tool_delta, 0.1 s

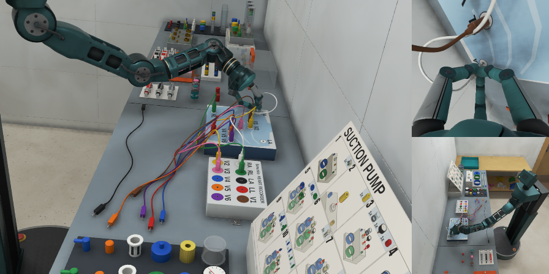R 230 628 1409, 57 82 3, -51 32 80, 1, tips 0 -12 152, 0 0 147, -13 7 152. Base. Camera 705, 4 48 88, 100 -9 0

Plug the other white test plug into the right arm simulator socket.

R501501502500500500508t500520488i485491488m525485482 B500500500
